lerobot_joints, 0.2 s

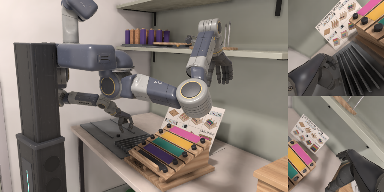R joints 82 91 -45 93 86 -98 10, 429 -427 453, 0 0 -100, 100 0 0, 96, tips 15 -12 123, 21 106 124, 4 106 125, -13 107 122, -28 104 102. L joints 57 54 -112 115 9 -66 62, 448 113 105, 14 2 -99, -97 20 -13, 32, tips 14 -23 124, 24 -71 125, 6 -70 125, -10 -40 65, -22 -39 59. Torso joints 619. Base. Camera -504 -848 604, 74 64 -21, 66 -75 2
{"right_j1.pos": 81.6, "right_j2.pos": 91.0, "right_j3.pos": -45.1, "right_j4.pos": 92.7, "right_j5.pos": 86.3, "right_j6.pos": -98.4, "right_j7.pos": 9.5, "right_grip.pos": 100, "right_thumb_x.pos": 14.9, "right_thumb_y.pos": -12.0, "right_thumb_z.pos": 123.1, "right_index_x.pos": 21.1, "right_index_y.pos": 105.6, "right_index_z.pos": 124.2, "right_middle_x.pos": 3.9, "right_middle_y.pos": 106.3, "right_middle_z.pos": 125.3, "right_ring_x.pos": -12.6, "right_ring_y.pos": 106.7, "right_ring_z.pos": 121.6, "right_little_x.pos": -28.1, "right_little_y.pos": 104.4, "right_little_z.pos": 102.2, "left_j1.pos": 56.9, "left_j2.pos": 53.9, "left_j3.pos": -111.5, "left_j4.pos": 114.9, "left_j5.pos": 8.6, "left_j6.pos": -66.4, "left_j7.pos": 62.3, "left_grip.pos": 34, "left_thumb_x.pos": 14.5, "left_thumb_y.pos": -23.2, "left_thumb_z.pos": 124.2, "left_index_x.pos": 24.1, "left_index_y.pos": -70.5, "left_index_z.pos": 125.2, "left_middle_x.pos": 6.2, "left_middle_y.pos": -70.4, "left_middle_z.pos": 125.2, "left_ring_x.pos": -9.6, "left_ring_y.pos": -40.0, "left_ring_z.pos": 65.5, "left_little_x.pos": -21.7, "left_little_y.pos": -39.2, "left_little_z.pos": 59.2, "t1.pos": 619.1, "forward.pos": 0.0, "left.pos": 0.0, "turn_left.pos": 0.0}

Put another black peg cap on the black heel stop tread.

{"right_j1.pos": 81.6, "right_j2.pos": 91.0, "right_j3.pos": -45.2, "right_j4.pos": 92.7, "right_j5.pos": 86.2, "right_j6.pos": -98.3, "right_j7.pos": 9.5, "right_grip.pos": 100, "right_thumb_x.pos": 14.9, "right_thumb_y.pos": -12.0, "right_thumb_z.pos": 123.1, "right_index_x.pos": 21.1, "right_index_y.pos": 105.6, "right_index_z.pos": 124.2, "right_middle_x.pos": 3.9, "right_middle_y.pos": 106.3, "right_middle_z.pos": 125.3, "right_ring_x.pos": -12.6, "right_ring_y.pos": 106.7, "right_ring_z.pos": 121.6, "right_little_x.pos": -28.2, "right_little_y.pos": 104.3, "right_little_z.pos": 102.2, "left_j1.pos": 62.2, "left_j2.pos": 56.5, "left_j3.pos": -109.5, "left_j4.pos": 109.3, "left_j5.pos": 15.8, "left_j6.pos": -62.5, "left_j7.pos": 61.0, "left_grip.pos": 33, "left_thumb_x.pos": 14.6, "left_thumb_y.pos": -23.1, "left_thumb_z.pos": 124.3, "left_index_x.pos": 24.1, "left_index_y.pos": -70.6, "left_index_z.pos": 125.1, "left_middle_x.pos": 6.2, "left_middle_y.pos": -70.7, "left_middle_z.pos": 125.2, "left_ring_x.pos": -9.6, "left_ring_y.pos": -40.0, "left_ring_z.pos": 65.6, "left_little_x.pos": -21.5, "left_little_y.pos": -39.2, "left_little_z.pos": 59.2, "t1.pos": 619.6, "forward.pos": 0.2, "left.pos": -0.1, "turn_left.pos": 0.0}
